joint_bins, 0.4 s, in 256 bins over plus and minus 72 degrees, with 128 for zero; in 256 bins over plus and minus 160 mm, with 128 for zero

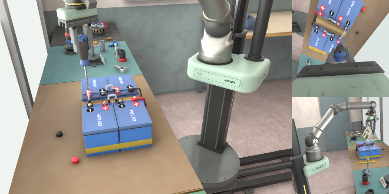R joints -7 48 -57 65 -141 -85 -124, 619 -222 1051, 0 0 -100, 99 -16 0, 31. Torso joints 484. Camera 1133 392 1312, -70 -51 -50, -58 81 -1

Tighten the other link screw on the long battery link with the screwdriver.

128 129 129 129 128 130 126 2 128
